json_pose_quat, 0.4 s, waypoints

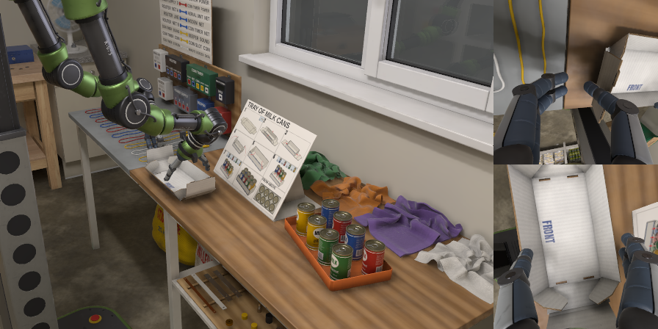R 471 -61 867, 17 44 -88, 98 -18 10, 126, tips 0 -76 145, 12 74 147, -12 74 147. L 496 183 866, -3 -22 -98, -10 -97 22, 23, tips 0 21 145, 12 -20 146, -12 -20 147. Base. Camera -440 -1438 1638, 59 69 -41, 76 -65 1
{"right": {"position": [0.471, -0.061, 0.867], "rotation": [0.116, -0.739, -0.628, -0.215], "gripper": 0.126, "thumb": [0.000, -0.076, 0.145], "index": [0.012, 0.074, 0.147], "middle": [-0.012, 0.074, 0.147]}, "left": {"position": [0.496, 0.183, 0.866], "rotation": [0.110, 0.993, -0.050, -0.007], "gripper": 0.023, "thumb": [0.000, 0.021, 0.145], "index": [0.012, -0.020, 0.146], "middle": [-0.012, -0.020, 0.147]}, "base": [0.000, 0.000, 0.000]}

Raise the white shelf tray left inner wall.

{"right": {"position": [0.471, -0.060, 0.868], "rotation": [0.121, -0.710, -0.657, -0.221], "thumb": [0.000, -0.075, 0.145], "index": [0.012, 0.073, 0.147], "middle": [-0.012, 0.074, 0.146]}, "left": {"position": [0.496, 0.183, 0.865], "rotation": [0.110, 0.993, -0.050, -0.008], "gripper": 0.024, "thumb": [0.000, 0.022, 0.145], "index": [0.012, -0.020, 0.147], "middle": [-0.012, -0.021, 0.147]}}
